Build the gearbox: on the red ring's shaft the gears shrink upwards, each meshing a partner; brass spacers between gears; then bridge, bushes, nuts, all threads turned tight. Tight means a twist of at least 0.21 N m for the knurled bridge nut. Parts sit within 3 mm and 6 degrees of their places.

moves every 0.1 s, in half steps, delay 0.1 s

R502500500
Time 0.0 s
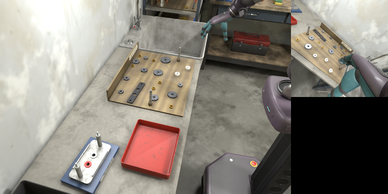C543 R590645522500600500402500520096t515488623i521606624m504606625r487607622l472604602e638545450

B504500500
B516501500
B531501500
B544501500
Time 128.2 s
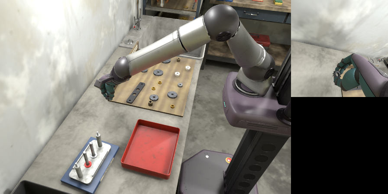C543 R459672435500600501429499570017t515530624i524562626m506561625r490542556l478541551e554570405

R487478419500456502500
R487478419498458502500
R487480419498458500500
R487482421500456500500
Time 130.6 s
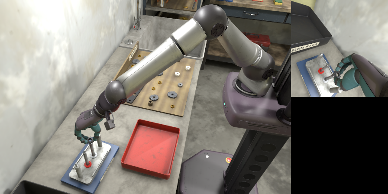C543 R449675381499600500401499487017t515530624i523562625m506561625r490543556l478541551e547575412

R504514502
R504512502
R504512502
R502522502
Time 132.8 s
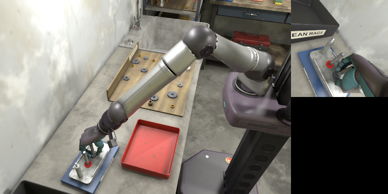C543 R449697381499600500401499487019t515529624i524563625m506562625r490543556l478541551e541587406

R504482502t500495500i499505500m500505500
R504464502t500483500i500517500m500518500r500500503l500500503
R502440502t500478500i500524500m500524500r500499503l500499503
R502422502m500519500r500498507l501498506
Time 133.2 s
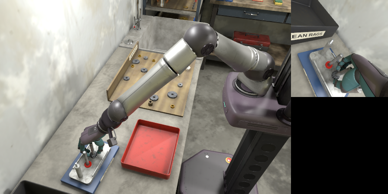C543 R449693381498600500401498487043t515517625i523575626m506575625r490542557l478541553e542583407

R502400502r500499503
R506388506m501503500r500500502l500500503e529444540
R516388527500502500500r500500502l500500502e535436548
R528398554500504500500e543434551
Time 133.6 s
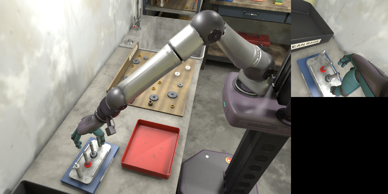C543 R449676381498600500401498487070t515504624i524589625m506589625r490541562l478540558e548573413

R542422583500510498500r500500502
R551446603500514498500r500500502l501500501
R556468615500518500500
R558480618500518500500
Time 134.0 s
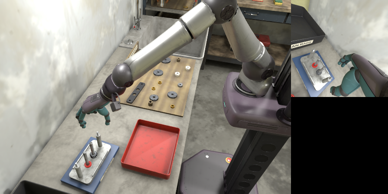C543 R457663396499600500400499494070t515504624i524589625m507589625r490541565l479539559e558561422

R558488620500520500500r500499501
R558492620500520500500
R558496620500520500500
R560500618500518498500
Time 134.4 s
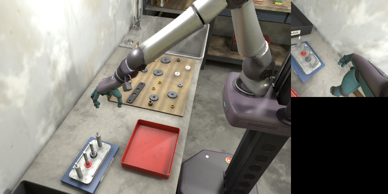C543 R467661418498600500400498506070t515504624i524589625m507589625r490540566l479539560e566555428

R558502620500518498500
R558506620500520500500
R558508620500520500500
R560510618500520500500
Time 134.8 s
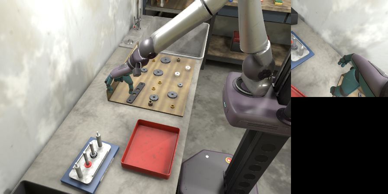C543 R477661440498600500402498518070t515504624i524589625m507589625r490540566l479539560e572551435

R558510618500518500500
R558512618500518500500
R558512620500518500500
R558514618500520498500
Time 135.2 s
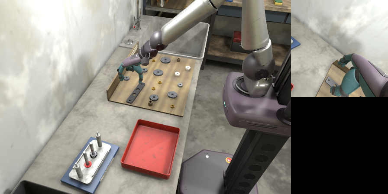C543 R487664461498600500405499530070t515504624i524589625m507589625r490540566l479539560e576549444

R558518618500520500500
R558518618502520500500
R560520618502518500500
R558520618500518500500
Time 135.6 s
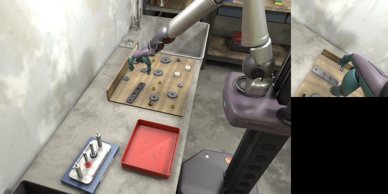C543 R497667483499600501409499541070t515504624i524589625m507589625r490540566l479539560e579550453

R558522616500520500500
R556524617500520500500
R558526616500518500500
R558526616500518500500
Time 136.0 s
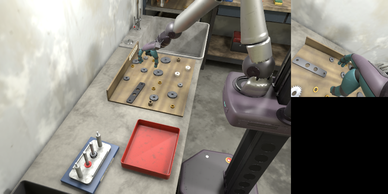C543 R507671504499600500414499552070t515504624i524589625m507589625r490540566l479539560e582552466

R558528616500518500500
R556530615500520500500
R556534615500520500500
R555536613502518500500
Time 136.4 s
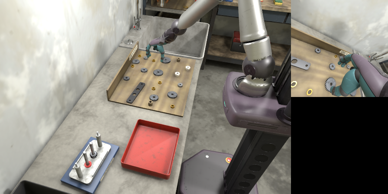C543 R517677525499600500421499562070t515504624i524589625m507589625r490540566l479539560e586557479

R557538611502518500500
R555540609502518500500
R551544601500516500500
R546546591500514500500
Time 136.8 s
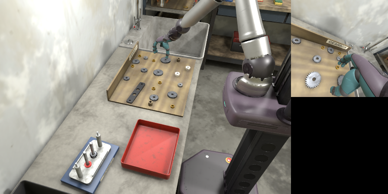C543 R527684546500600500429499570070t515504624i524589625m507589625r490540566l479539560e590565492

R539546574500510500500
R532544558
R521540539
R514534523502502502500
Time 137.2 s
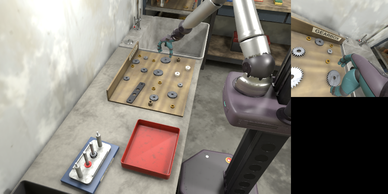C543 R533693559500600500433500574070t515504624i524589625m507589625r490540566l479539560e593574501

R507522508
hold
hold
R502498498
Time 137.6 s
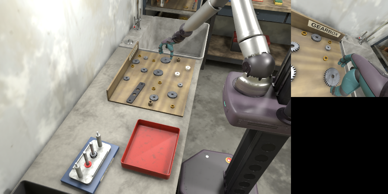C543 R534697562499600501433499574070t515504624i524589625m507589625r490540566l479539560e592576503

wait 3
R502498496
R502498494
hold
hold
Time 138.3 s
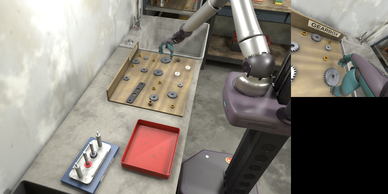C543 R534697561499600501433499574070t515504624i524589625m507589625r490540566l479539560e592576503

hold
R500504498
R500510498
R502522498
R502532498
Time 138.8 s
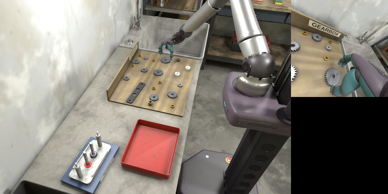C543 R534698561499600501433499574070t515504624i524589625m507589625r490540566l479539560e591577503

R502532498
R502524498
R502516498
R502510498
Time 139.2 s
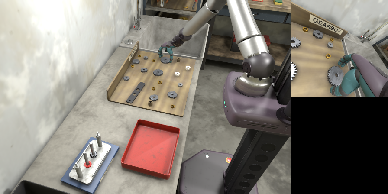C543 R534704561499600501433499574070t515504624i524589625m507589625r490540566l479539560e590580505

hold
hold
hold
Rt500506500i500494500m500495500
R502500496
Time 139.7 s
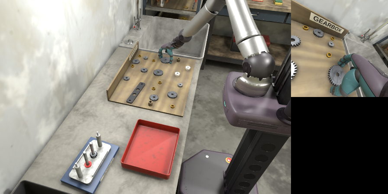C543 R534705561499600501433499574070t515504624i524589625m507589625r490540566l479539560e589581505

Rt500506500i500494500m500495500
Rt500505500i500495500m500495500
Rt501505500i500495500m500495500
Rt501505500i500501500m500495500
